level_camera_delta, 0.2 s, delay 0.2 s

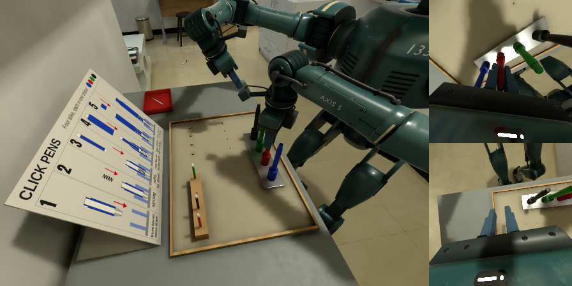R 63 322 589, 51 85 14, 25 0 -97, 20. L 139 392 381, -1 100 0, 58 1 82, 14. Base. Camera 503, -2 72 70, 100 3 0

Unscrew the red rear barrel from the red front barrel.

R500500500 L499500500500407500494 B500500500
